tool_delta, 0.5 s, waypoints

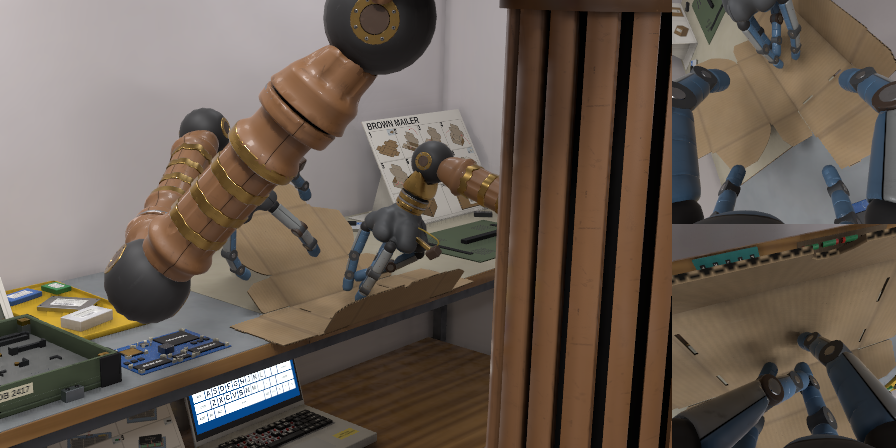R 70 584 1956, -42 91 7, -90 -42 12, 0, tips 0 28 160, 32 6 188, -1 36 190, -31 5 189. L -107 441 1820, 36 72 59, 75 15 -65, 168, tips 0 94 179, 93 0 179, 0 -94 179, -94 0 179. Base. Camera 1412, 0 23 97, 100 -1 0

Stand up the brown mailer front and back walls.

R503496512502501501500t500502497i517497503m500501500r487484502 L488449538483515445472t500491501i486500500m500515500r515500500 B500500500
